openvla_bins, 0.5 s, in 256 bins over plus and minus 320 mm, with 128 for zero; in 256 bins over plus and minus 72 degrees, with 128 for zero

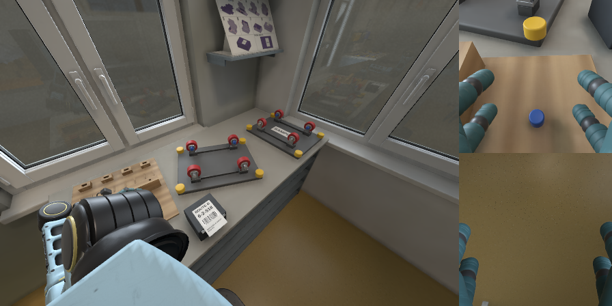R 328 676 278, 0 75 66, 57 -54 62, 112, tips 19 -66 131, 19 66 131, -19 66 131, -19 -66 131. L -352 195 603, 71 4 71, 56 58 -59, 74, tips 19 45 131, 19 -45 131, -19 -46 131, -19 45 131. Base. Head 44 41. Camera 1267, 0 -76 -65

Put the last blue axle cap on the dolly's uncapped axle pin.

128 128 128 128 128 128 255 128 128 128 128 128 128 128 128 128 128 128 128 129 128 128 129 130 122 168 128 128 128 128 128 128 128 128 128 128 128 128 128 128 128 128 128
